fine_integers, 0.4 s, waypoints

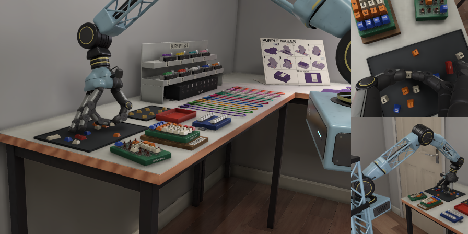R 733 -191 23, -30 23 -93, 59 80 1, 10, tips 0 -19 158, 30 112 166, 0 15 160, -30 116 164. Camera 286 900 340, 21 -95 -24, -97 -23 4
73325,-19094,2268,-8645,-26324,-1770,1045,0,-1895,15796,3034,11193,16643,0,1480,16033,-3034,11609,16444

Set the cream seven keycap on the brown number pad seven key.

71906,-16905,3839,-8530,-26337,-1735,0,0,-1765,15705,3034,11093,16743,0,1195,15908,-3034,11725,16349
